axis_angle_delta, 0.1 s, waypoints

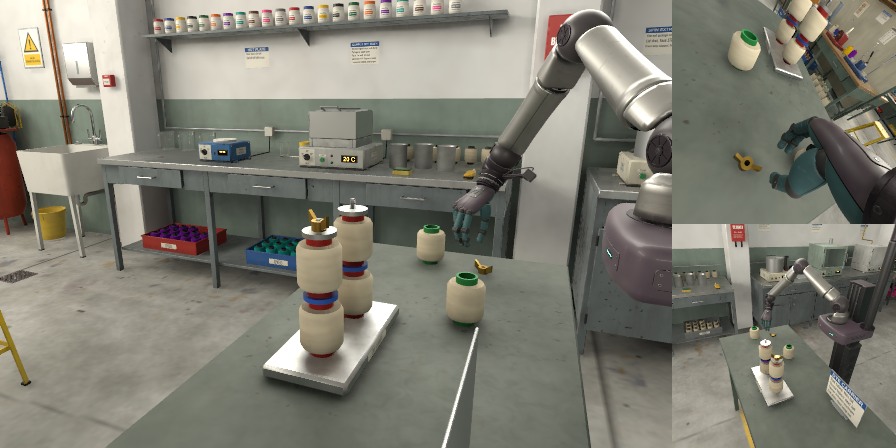R 410 -342 82, 0 0 -100, 59 81 0, 36, tips 15 21 125, 23 72 125, 6 72 125, -10 41 66, -21 39 60. Base. Camera 252 849 456, 40 -88 -28, -91 -41 -1

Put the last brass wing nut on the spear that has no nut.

position: -1.4 -0.5 -2.1; rotation: -0.84 -0.37 -0.41 0.2; gripper: 3.6; thumb: 0.0 0.0 0.0; index: 0.0 0.0 0.0; middle: 0.1 0.0 0.0; ring: 0.0 0.0 0.0; little: -0.1 0.0 0.0
base: -0.1 0.0 0.0
